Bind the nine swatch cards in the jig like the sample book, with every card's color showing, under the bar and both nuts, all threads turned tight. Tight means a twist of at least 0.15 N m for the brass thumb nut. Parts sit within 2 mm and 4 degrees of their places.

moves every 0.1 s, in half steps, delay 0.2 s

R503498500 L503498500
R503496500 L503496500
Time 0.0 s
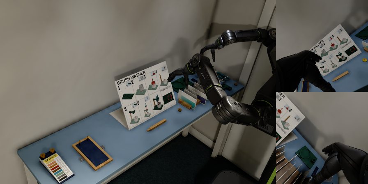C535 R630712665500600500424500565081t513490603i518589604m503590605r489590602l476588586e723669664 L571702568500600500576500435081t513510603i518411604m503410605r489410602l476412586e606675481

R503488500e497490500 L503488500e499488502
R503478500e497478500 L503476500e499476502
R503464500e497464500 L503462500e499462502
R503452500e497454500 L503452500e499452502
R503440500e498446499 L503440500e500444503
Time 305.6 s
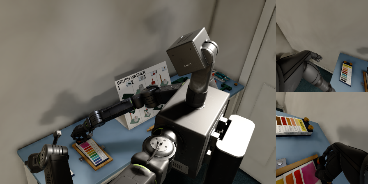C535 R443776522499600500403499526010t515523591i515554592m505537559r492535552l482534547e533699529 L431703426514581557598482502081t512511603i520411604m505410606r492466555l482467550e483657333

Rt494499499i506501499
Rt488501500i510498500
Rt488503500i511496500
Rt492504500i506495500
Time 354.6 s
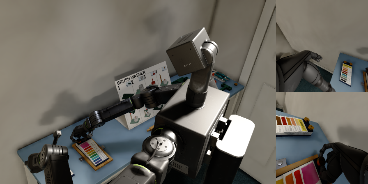C535 R443776522499600500403499526006t506526591i523552592m505536559r492533554l482534548e533699529 L431703426514581557598482502081t512511603i520411604m505410606r492466555l482467550e483657333

Rt509506497i496493497
hold
Rt504506497
Rt503503498i500496498
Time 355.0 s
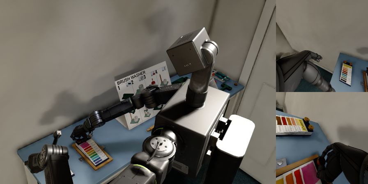C535 R443776522499600500403499526009t512524591i516554592m505536559r492533554l482534548e533699529 L431703426514581557598482502081t512511603i520411604m505410606r492466555l482467550e483657333

Rt503499499i499502499
Rt503497499i499505499
hold
Rt501498500
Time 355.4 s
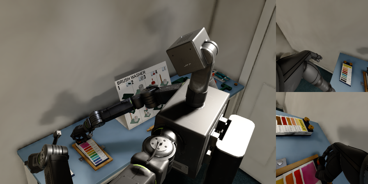C535 R443776522499600500403499526011t514523591i515556592m505536559r492533554l482534548e533699529 L431703426514581557598482502081t512511603i520411604m505410606r492466555l482467550e483657333

hold
Rt499500500i501500500
Rt499500500i500500501
Rt499499500i500501500m500500502r500500501l500500501
Rt499499500m500500503r499501502l500499502
Rt499499500
Rt499495500i499504500l500500501
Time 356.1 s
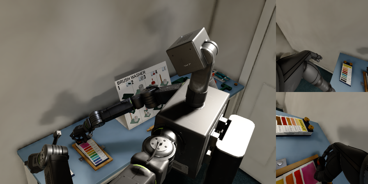C535 R443776522499600500403499526015t515520590i514559592m505536560r492533554l482534548e533699529 L431703426514581557598482502081t512511603i520411604m505410606r492466555l482467550e483657333

Ri499504500l500500501
hold
hold
hold
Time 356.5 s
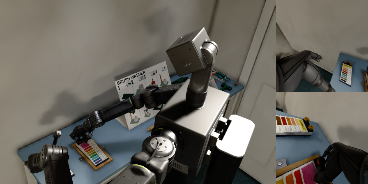C535 R443776522499600500403500526021t514516590i514563591m505536562r491534556l482533550e533699529 L431703426514581557598482502081t512511603i520411604m505410606r492466555l482467550e483657333

R503496500
R503488500
R504476501
R503460502
R503448502
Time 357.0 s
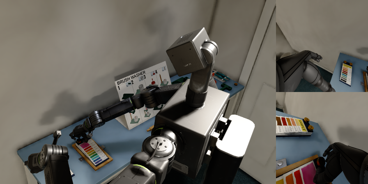C535 R443776522500600500403500526023t514514590i513564591m505536562r491534556l482533550e533699529 L431703426514581557598482502081t512511603i520411604m505410606r492466555l482467550e483657333

R502440501
R503442500
R503452500
R504464501
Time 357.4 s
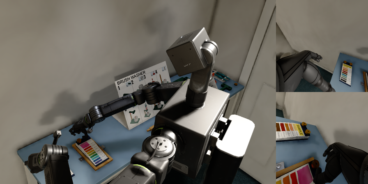C535 R443767522499600500403499526023t514514590i513564591m505536562r491534556l482533550e534697533 L431703426514581557598482502081t512511603i520411604m505410606r492466555l482467550e483657333

R504478501
hold
hold
R502498501
